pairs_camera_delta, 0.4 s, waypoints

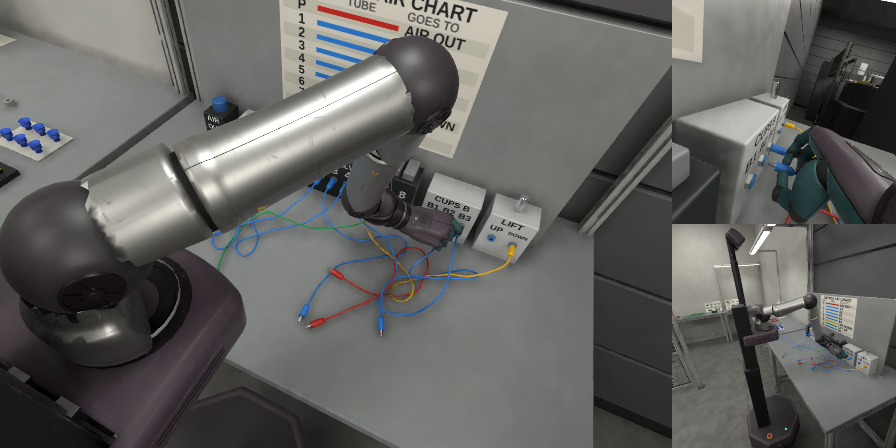R 238 24 864, 43 37 82, 86 10 -50, 1, tips 18 34 106, 19 57 107, 7 45 62, -10 43 55, -22 42 50. Base. Camera 1584, 7 -65 -76

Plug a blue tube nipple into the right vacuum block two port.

position x=+5 y=-12 z=+10 rotation rx=+0.5 ry=+0.2 rz=-0.2 grip=-1 thumb thumb_x=+0 thumb_y=+6 thumb_z=-3 index index_x=+1 index_y=-7 index_z=-4 middle middle_x=+0 middle_y=+0 middle_z=+1 ring ring_x=+0 ring_y=+0 ring_z=+0 little little_x=+1 little_y=-1 little_z=+1 | base forward=+0 left=+0 turn_left=+0.0
